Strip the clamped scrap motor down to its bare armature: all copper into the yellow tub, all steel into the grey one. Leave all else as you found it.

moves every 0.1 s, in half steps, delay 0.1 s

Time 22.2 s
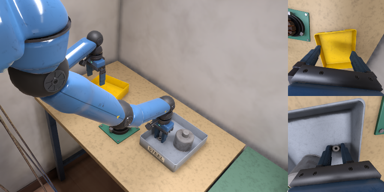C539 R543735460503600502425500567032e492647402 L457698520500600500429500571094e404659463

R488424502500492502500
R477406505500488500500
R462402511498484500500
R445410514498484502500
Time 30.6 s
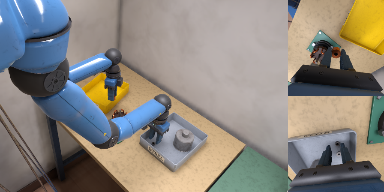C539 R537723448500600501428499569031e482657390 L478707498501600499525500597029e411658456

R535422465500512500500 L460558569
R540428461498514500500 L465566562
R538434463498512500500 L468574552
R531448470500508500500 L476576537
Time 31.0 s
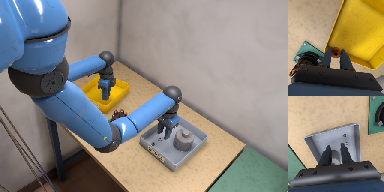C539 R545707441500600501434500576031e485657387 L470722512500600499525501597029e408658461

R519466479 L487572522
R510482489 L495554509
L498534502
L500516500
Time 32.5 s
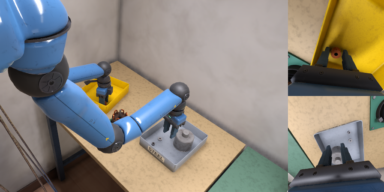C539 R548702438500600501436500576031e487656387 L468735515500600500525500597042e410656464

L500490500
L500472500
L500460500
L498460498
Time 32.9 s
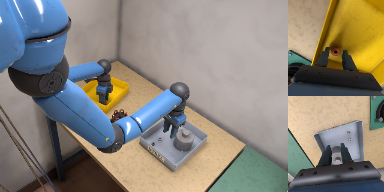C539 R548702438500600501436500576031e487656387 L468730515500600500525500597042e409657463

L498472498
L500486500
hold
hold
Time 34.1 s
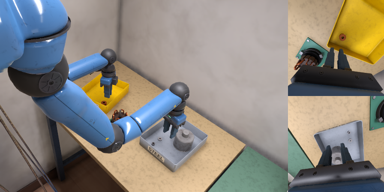C539 R548702438500600501436500576031e487656387 L476711506500600500525500597016e410658460

L557470428
L557480428
L557490431
L544506446
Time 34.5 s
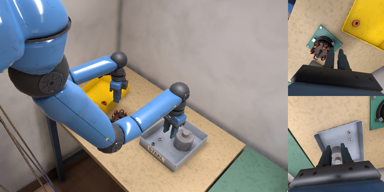C539 R548702438500600501436500576031e487656387 L490706488500600500525500597016e418655454

L528522464
L513534482
L505540495
L500538500
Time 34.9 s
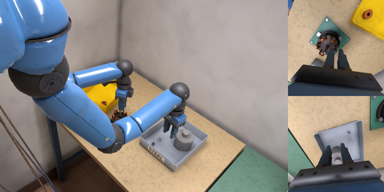C539 R548702438500600501436500576031e487656387 L494712482500600500525500597016e420655453

L498530500
L498516500
L500504500
hold
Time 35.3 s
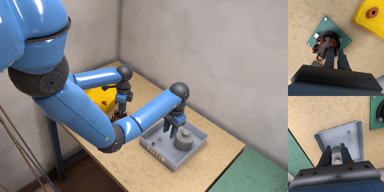C539 R548702438500600501436500576031e487656387 L494717483500600500525500597016e420655453

hold
L500500500500500500484
hold
hold
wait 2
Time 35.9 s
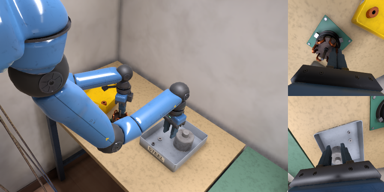C539 R548702438500600501436500576031e487656387 L494717483500600500525500597005e420655453

hold
L500492500
L500482500
L500464500
R498498500500502500500 L498452498
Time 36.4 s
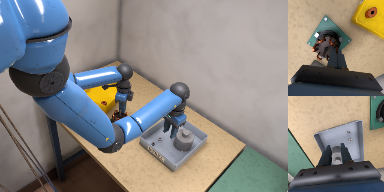C539 R548702438500600501436500576031e487656387 L494713483500600500525500597005e420655453

L496448499
L495446503
L485456518
L468476540
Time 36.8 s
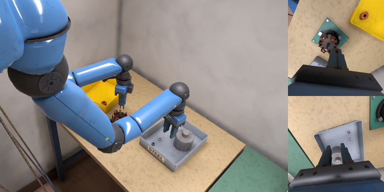C539 R548702438500600501436500577031e487656387 L493702484500600500525500597005e420655453

L449496559
L437508570
L432518575
L432524575
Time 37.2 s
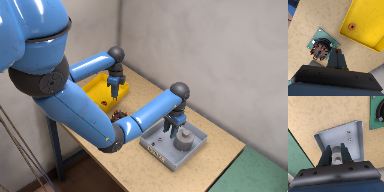C539 R548702438500600501436500577031e487656387 L480703499500600500525500597005e413657457

L435528573
L437530572
L437534572
L437538572
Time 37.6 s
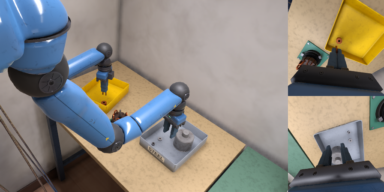C539 R548702438500600501436500577031e487656387 L465710516500600500525500597005e406658462

L437542570
L439544568
L447548559
L461552545
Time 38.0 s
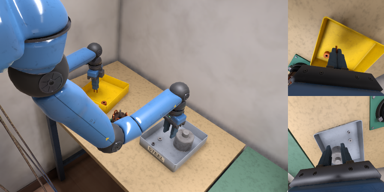C539 R547702438500600501436500577031e487656387 L452721530500600499525501597005e403657468

L478546527
L490536511
R500500498 L498522502
L500508498
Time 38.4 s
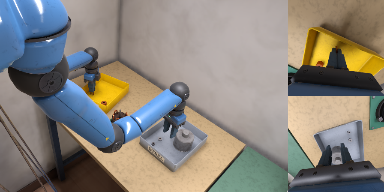C539 R548702438500600500436500577031e487656387 L449729534500600500525500597005e403656470

hold
hold
hold
L500500500500500500511
hold
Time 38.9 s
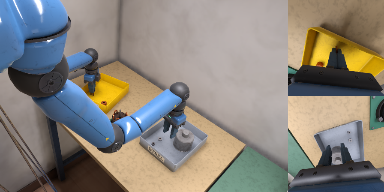C539 R548702438500600500436500577031e487656387 L449729534500600500525500597005e403656470

L500498500
hold
hold
hold
L500488500
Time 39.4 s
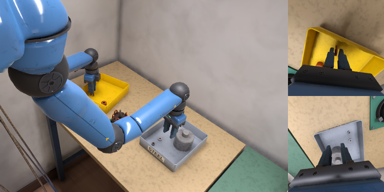C539 R548702438500600500436500577031e487656387 L449729534500600500525500597016e403656470

L500464500
L503448492
L511444477
L524442457
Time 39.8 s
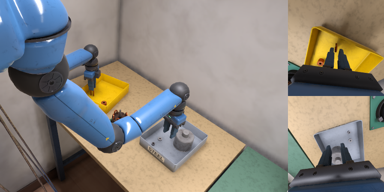C539 R548702438500600500436500577031e487656387 L450721533500600500525500597016e402657468

L540440437
L548444424
L550448418
L551454414
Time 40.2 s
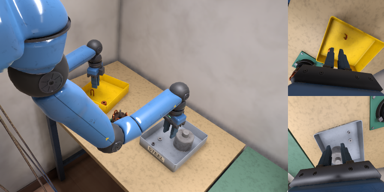C539 R548702438500600500436500577031e487656387 L459708518500600501525499597016e403660461

L553460413500500498500
L556464411
L556470411
L556476409498500498500
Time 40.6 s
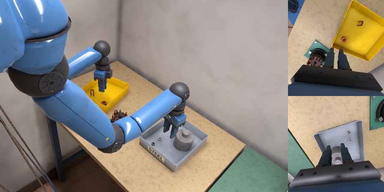C539 R548702438500600500436500577031e487656387 L469700501501600501525499597016e405660455

L558482407
L556494409
L556510411
L548530424498500500500
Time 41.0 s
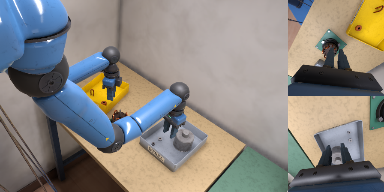C539 R548702438500600500436500577031e487656387 L483697478502600501525499597016e412659448

L535550442498500502500
L520562462
L509564483
L501558496498500500500
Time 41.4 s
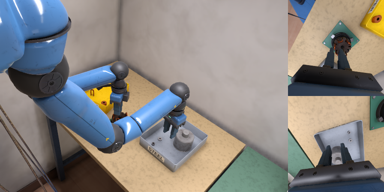C539 R548702438500600501436500577031e487656387 L490708467500600500525500597016e413659445

L500546500
L500528502500500500500
hold
L500500500
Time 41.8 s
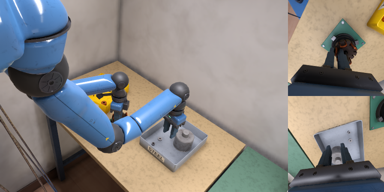C539 R548702438500600500436500577031e487656387 L490717467500600500525500597016e413659445

hold
hold
L498500500500500500484
hold
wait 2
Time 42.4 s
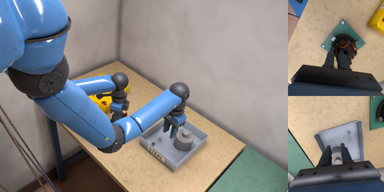C539 R548702438500600500436500577031e487656387 L490717467500600500525500597011e413659445

hold
hold
L500492500
L500482500
L500464500
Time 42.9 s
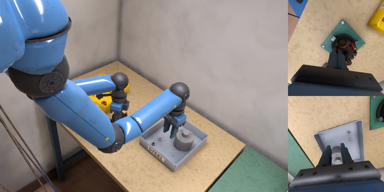C539 R548702438500600500436500577031e487656387 L490716467500600500525500597005e413659445

L498450498
L498440502
L499430508500498500500
L497434524500494500500
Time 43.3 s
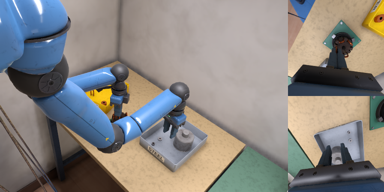C539 R547702438500600501436500577031e487656387 L490704467501600500525500597005e414659446

L491450545500490502500
L486470567500486502500
L481490588500482500500
L480506598500480500500
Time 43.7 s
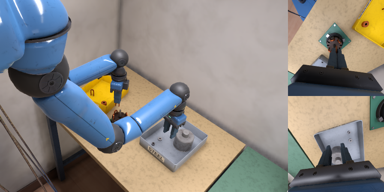C539 R548702438500600501436500577031e487656387 L488695479500600500516500599005e416657450

L479518600500480500500
L480530598502478500500
L482536594502478500500
L483542590502478500500
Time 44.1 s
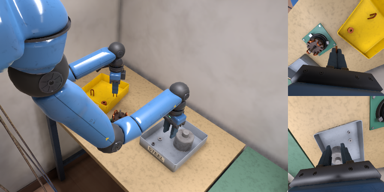C539 R548702438500600501436500577031e487656387 L483701504500600499497501600005e417654461

L483548588502478498500
L484556583502478498500
L485564577502480500500
L486570565500484500500
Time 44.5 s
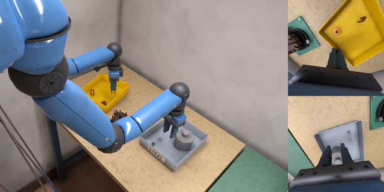C539 R548702438500600501436500577031e487656387 L479712521500600500482500598005e418651468

L491574547500486498500
L496566526502490498500
L499546508
L500524500
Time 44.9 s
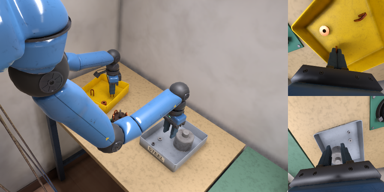C539 R548702438500600500436500577031e487656387 L477728530500600500473500596005e422643478

L500508498
hold
hold
hold
L500500500500500500511
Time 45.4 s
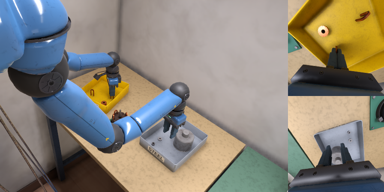C539 R548702438500600500436500577031e487656387 L477729530501600500474500596005e423642478

hold
hold
hold
L500488500
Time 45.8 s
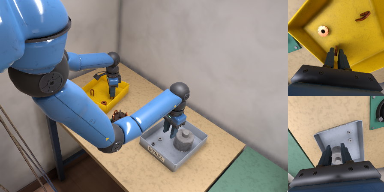C539 R548702438500600500436500577031e487656387 L478729530501600500474500596016e423642478

L500468500
L501452494500498500500
L503448482500494502500
L506448462500486502500
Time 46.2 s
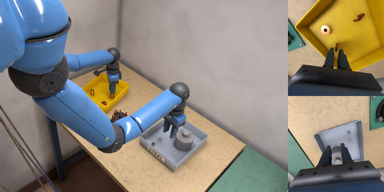C539 R548702438500600500436500577031e487656387 L478720528500600500472500596016e420646475

L509448437500480500500
L514452417500476500500
L515460409498472500500
L516470405498468500500
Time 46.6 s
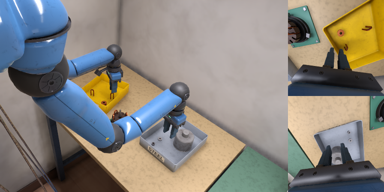C539 R548702438500600500436500577031e487656387 L481709512501600500455500589016e416653464

L516476403500468500500
L517482401500470502500
L517492401498472502500
L516504415498478500500
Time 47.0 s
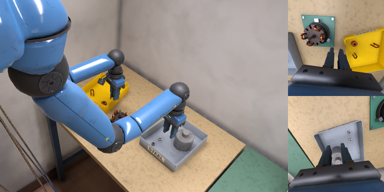C539 R548702438500600500436500577031e487656387 L485705490500600501435499576016e414657454

L512516435498484500500
L506528460498490500500
L502538484500496500500
L501540496
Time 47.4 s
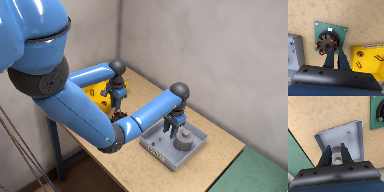C539 R548702438500600501436500577031e487656387 L486711480500600500429500570016e413659450

L500536500
L500524500
L500510500
hold
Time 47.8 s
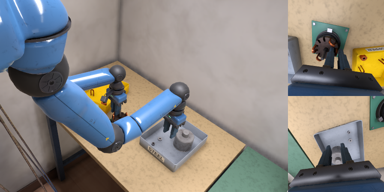C539 R548702438500600500436500577031e487656387 L486717480500600500429500570016e412659450

hold
L500498500500498500484
hold
hold
hold
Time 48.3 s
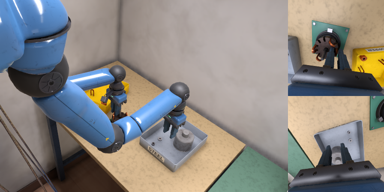C539 R548702438500600500436500577031e487656387 L486717480500600500428500570006e413659450

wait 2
L500498500
L500488500
L500476500
L498458498
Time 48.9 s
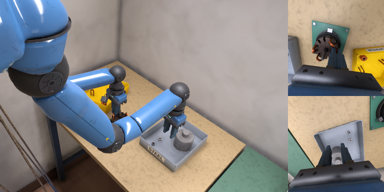C539 R548702438500600500436500577031e487656387 L487715480500600500428500570005e413659450

L498448500
L498444502
L493450509
L476468529
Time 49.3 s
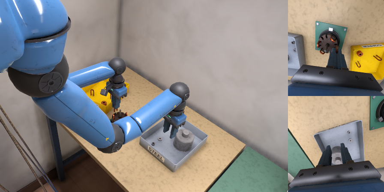C539 R548702438500600501436500577031e487656387 L486704481500600500428500570005e413658450

L458488550
L444506567
L435520573
L434530575500500500500
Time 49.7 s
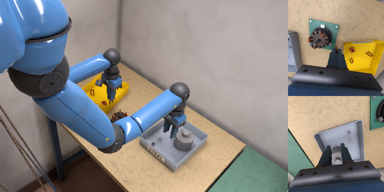C539 R548702438500600501436500577031e487656387 L478702491500600500428500570005e409660453

L437534574
L437540572
L439542570
L441548568
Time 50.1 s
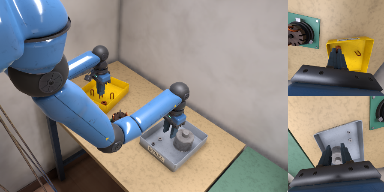C539 R548702438500600501436500577031e487656387 L463710507500600499428500570005e403661456

L444554565
L454556552
L468554538
L485544520
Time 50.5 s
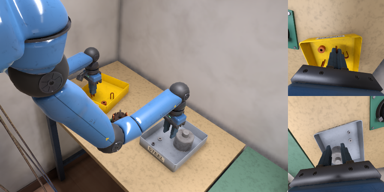C539 R548702438500600501436500577031e487656387 L451722521500600499428500570005e399661461

L495532505
L500516498
L500504498
hold
